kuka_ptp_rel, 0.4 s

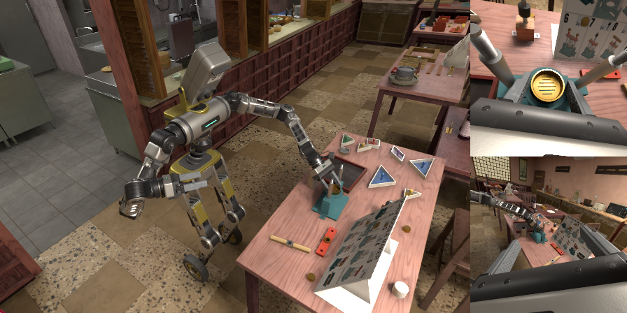R joints -2 46 47 121 -57 77 -58, 352 -310 399, 54 84 -7, 79 -47 40, 110. L joints 64 44 -78 86 -144 42 49, 640 215 114, 76 -14 -64, -18 -98 0, 65. Torso joints 434. Base. Camera 910 -755 1009, -53 60 -60, 78 63 -6

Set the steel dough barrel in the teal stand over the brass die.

R: PTP_REL {A1 -0.02, A2 -0.02, A3 0.05, A4 0.03, A5 0.01, A6 0.02, A7 0.02}
L: PTP_REL {A1 -0.38, A2 7.68, A3 1.90, A4 13.09, A5 -0.48, A6 5.39, A7 2.85}
